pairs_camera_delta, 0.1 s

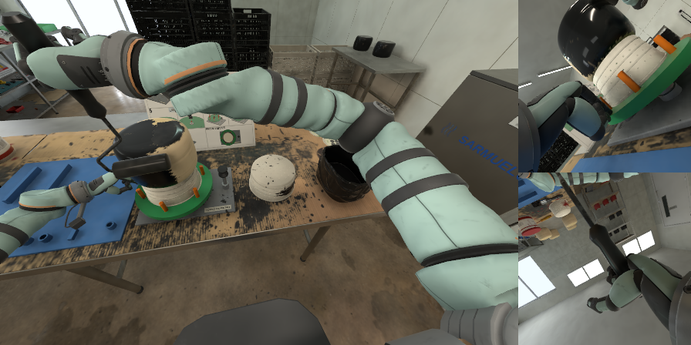R -264 -163 212, -70 -67 23, -69 57 -44, 9, tips 13 12 105, 16 34 55, 5 33 55. L -390 35 559, 52 14 84, -55 81 20, 0, tips 18 -37 67, 14 -43 105, 5 -36 62. Base. Head -11 40. Camera 1363, 3 -68 -74

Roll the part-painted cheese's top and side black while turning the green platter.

R: position x=-10 y=-45 z=+17 rotation rx=-7.9 ry=+1.4 rz=-1.6 grip=+3 thumb thumb_x=+0 thumb_y=+0 thumb_z=+0 index index_x=+0 index_y=+3 index_z=-2 middle middle_x=+1 middle_y=+3 middle_z=-2 | L: position x=+1 y=+2 z=+4 rotation rx=-0.3 ry=-0.1 rz=+0.1 thumb thumb_x=+1 thumb_y=+0 thumb_z=+1 index index_x=+0 index_y=+0 index_z=-1 middle middle_x=+0 middle_y=+0 middle_z=+0 | base forward=+0 left=+0 turn_left=+0.0
